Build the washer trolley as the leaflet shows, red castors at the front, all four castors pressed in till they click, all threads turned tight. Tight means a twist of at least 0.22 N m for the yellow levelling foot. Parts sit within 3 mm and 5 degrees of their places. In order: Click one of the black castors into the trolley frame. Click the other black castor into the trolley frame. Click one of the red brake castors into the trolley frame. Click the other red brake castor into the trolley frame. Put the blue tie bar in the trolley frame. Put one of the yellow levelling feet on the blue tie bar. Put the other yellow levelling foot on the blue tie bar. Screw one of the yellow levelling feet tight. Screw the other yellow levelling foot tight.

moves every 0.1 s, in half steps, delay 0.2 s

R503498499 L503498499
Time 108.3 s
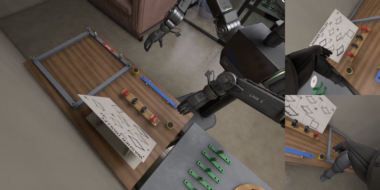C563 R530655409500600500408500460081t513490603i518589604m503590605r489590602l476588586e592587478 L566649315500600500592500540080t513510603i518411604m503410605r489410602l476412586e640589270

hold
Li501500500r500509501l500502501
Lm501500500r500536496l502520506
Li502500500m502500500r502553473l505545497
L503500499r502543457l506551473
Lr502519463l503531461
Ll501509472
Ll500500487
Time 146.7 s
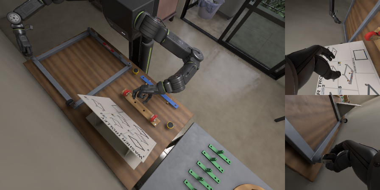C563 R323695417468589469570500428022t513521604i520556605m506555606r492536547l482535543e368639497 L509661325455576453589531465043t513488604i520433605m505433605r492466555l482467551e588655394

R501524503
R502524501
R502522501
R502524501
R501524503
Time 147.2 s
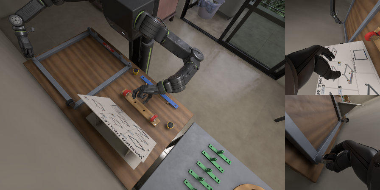C563 R323698417467589468569500428022t511521604i519555605m506555605r492536547l482535543e369641496 L510661325455576453589531465043t513488604i520433605m505433605r492466555l482467551e588655394

R499520502
R499512502t503518495m499490496
R499504502
R499496502e499490502
R499492502
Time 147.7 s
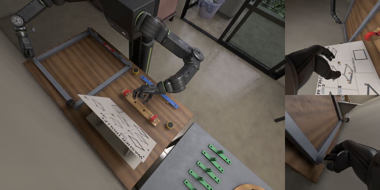C563 R323698417467589468569500428022t510521604i519555605m506555605r492536547l482535543e369641497 L510661325455576453589531465043t513488604i520433605m505433605r492466555l482467551e588655394

R499492502
hold
R502494501
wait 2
R502492501t501514497i499494499m499492498
R502490501t500505499i500498499m500497499
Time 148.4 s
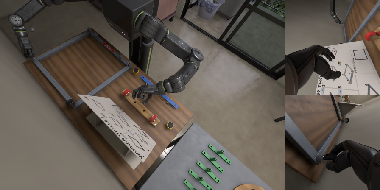C563 R323697417468589469570500428022t512521604i520556605m506555605r492536547l482535543e369640497 L509661325455576453589531465043t513488604i520433605m505433605r492466555l482467551e588655394

Rt500499500i500501500m500500499
Rt500499500m500501500
Rt499498500i500502500m500502500
Rt499498500i500502500m500502500
Rt500495499i500506500m500507499r500499501l500500501
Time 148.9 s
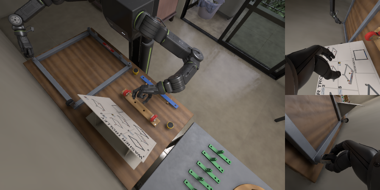C563 R323696417468589468570500428027t512518605i520557605m506557606r492536547l482535543e368639497 L510661325455576453589531465043t513488604i520433605m505433605r492466555l482467551e588655394

Rt500494500i500507500m499508499r500500503
Rt501496500i500506500r500499504l501498504
Rm499503500r500497504l500499503
R501486503r500498503l500499504 L488496504499504497500
R501464503r500499503l500499503 L461494508499510490500
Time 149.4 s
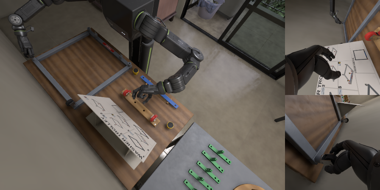C563 R323696417468589469570500428040t512513604i520565605m505566605r492534552l482534546e368639497 L509661325455576453589531465043t513488604i520433605m505433605r492466555l482467551e588655394

R507438497t500499500i500502500m500501500 L427490512499520483500
R518420488r500500502 L398486517499528476500
R538424468501498498500t500499500i500501500l501500501 L381484520500532471500
R567444446r500500501e495470497 L371482521501534469500
R589470427l500500501 L378484522500532471500
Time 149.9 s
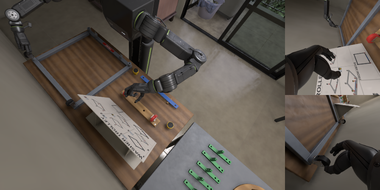C563 R326684414468589469570500428043t512512604i520567605m505567605r492533555l482533549e368635499 L492659328460583460585518451043t513488604i520433605m505433605r492466555l482467551e586644379

R605486416 L391484519500530474500
R612494411501498498500 L421488515500522481500
R615496408 L455492511
R615498408e496492445
R618498408e496488433
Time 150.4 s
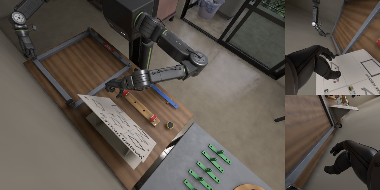C563 R345681398469590470570500429043t513512604i520567605m505567605r492533555l482533550e367632494 L474657330467588467578505438043t513488604i520433605m505433605r492466555l482467551e573626359

R617496409498498499500e498486430
R615498408499496497500e502488420
R613498409
R613498409
R607498417500498500500 L501498503
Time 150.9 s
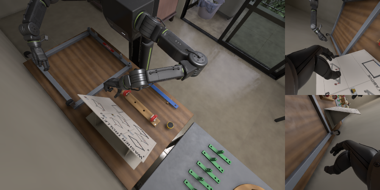C563 R371681376470591470571500430043t513512604i520567605m505567605r492533555l482533550e367629479 L474657331467588467578505437043t513488604i520433605m505433605r492466555l482467551e572626358

R593498427500498500500
R567498449
R538498472
hold
hold
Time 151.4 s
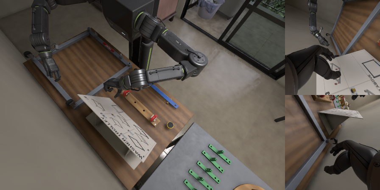C563 R387681364471591470572500431043t513512604i520567605m505567605r492533555l482533550e370628464 L474657330467588467578506437043t513488604i520433605m505433605r492466555l482467551e572626359

hold
R501500503
hold
hold
R499500504
L501496506
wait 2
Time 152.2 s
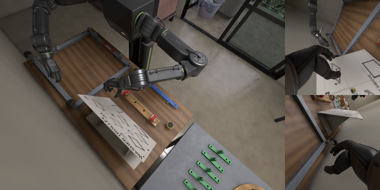C563 R387681364471591470572500431043t513512604i520567605m505567605r492533555l482533550e370629464 L474657331467588467578506437043t513488604i520433605m505433605r492466555l482467551e572626359

hold
hold
B499502500
B495507500
B488514500
B482522500
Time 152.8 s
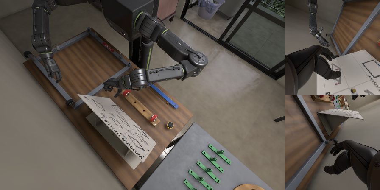C563 R387681364471591470572500431043t513512604i520567605m505567605r492533555l482533550e372629464 L474657331467588467578505437043t513488604i520433605m505433605r492466555l482467551e574626358

B476529500
B471536500
B466542500
B462547500
B459551500
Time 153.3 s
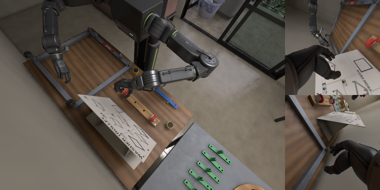C563 R408681362471591469572500431043t513512604i520567605m505567605r492533555l482533550e392628463 L495657329467588467578505437043t513488604i520433605m505433605r492466555l482467551e594626357

B456554500
B455556500
B454556499
B454556499
B455555500
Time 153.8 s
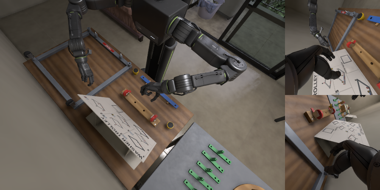C563 R440681360471591470572500431043t513512604i520567605m505567605r492533555l482533550e427629460 L527657327467588467578506437043t513488604i520433605m505433605r492466555l482467551e629626354

B458552500
B461549500
B464544500
B468539500
B474532500
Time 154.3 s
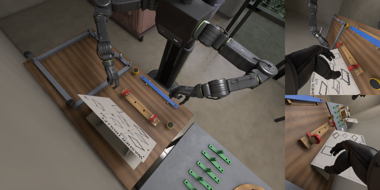C563 R477681357471591470572500431043t513512604i520567605m505567605r492533555l482533550e461629457 L565657324467588467578506437043t513488604i520433605m505433605r492466555l482467551e663626351

B480525500
B485518500
B491510500
hold
hold
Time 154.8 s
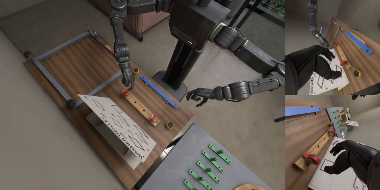C563 R492681356471591470572500431043t513512604i520567605m505567605r492533555l482533550e476629457 L580657323467588467577506437043t513488604i520433605m505433605r492466555l482467551e678626350

hold
hold
hold
hold
hold
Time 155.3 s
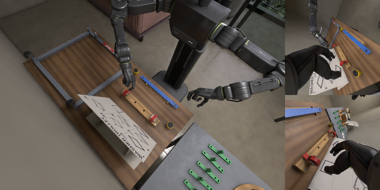C563 R492681356471591470572500431043t513512604i520567605m505567605r492533555l482533550e476629456 L580657323467588467578506437043t513488604i520433605m505433605r492466555l482467551e678626351

hold
R495520504 L469512499499502497500
R492540504 L438526493499504497500
R491554503 L400544484501506496500
R489550502 L373554479499506494500
